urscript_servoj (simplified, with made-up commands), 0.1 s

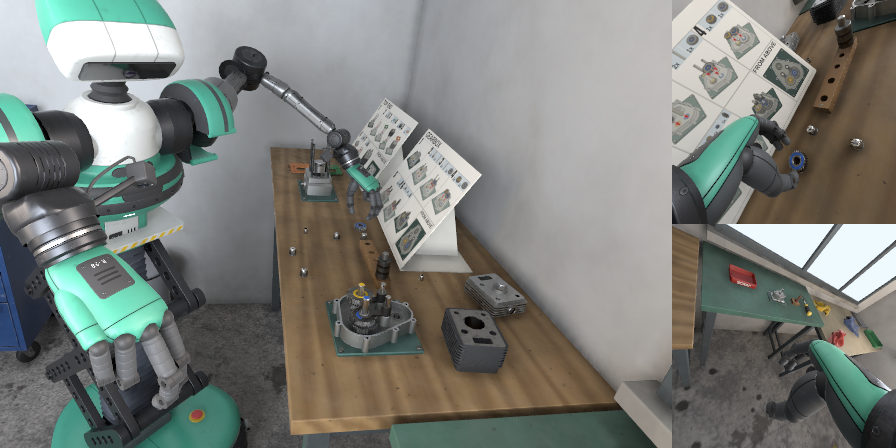R joints 66 48 -26 98 55 -95 20, 577 -299 223, -1 1 -100, 100 7 -1, 58, tips 15 10 125, 24 83 125, 6 84 126, -10 40 66, -22 39 59. L joints 59 125 -79 116 107 -25 -8, 326 553 51, 0 0 -100, -99 -11 0, 41, tips 15 -18 124, 24 -75 125, 6 -74 125, -10 -40 66, -21 -39 59. Torso joints 235. Base. Camera 911 -485 574, -49 76 -43, 81 58 10
right: servoj([1.1576, 0.8392, -0.4565, 1.7021, 0.9561, -1.6650, 0.3509])
right: rq_move(100)
right: set_thumb([0.015, 0.010, 0.125])
right: set_index([0.024, 0.083, 0.125])
right: set_middle([0.006, 0.084, 0.126])
right: set_ring([-0.010, 0.040, 0.066])
right: set_little([-0.022, 0.039, 0.059])
left: servoj([1.0355, 2.1848, -1.3829, 2.0189, 1.8627, -0.4380, -0.1392])
left: rq_move(145)
left: set_thumb([0.015, -0.018, 0.124])
left: set_index([0.024, -0.075, 0.125])
left: set_middle([0.006, -0.074, 0.125])
left: set_ring([-0.010, -0.040, 0.066])
left: set_little([-0.021, -0.039, 0.059])
set_torso([0.235])
set_base([0.000, 0.000, 0.0000])

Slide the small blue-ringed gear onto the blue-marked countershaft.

right: servoj([1.1573, 0.8396, -0.4564, 1.7030, 0.9560, -1.6651, 0.3512])
right: set_little([-0.021, 0.039, 0.059])
left: servoj([1.0366, 2.1865, -1.3875, 2.0199, 1.8646, -0.4382, -0.1436])
left: rq_move(147)
left: set_index([0.024, -0.074, 0.125])
left: set_ring([-0.010, -0.040, 0.065])
left: set_little([-0.022, -0.039, 0.059])
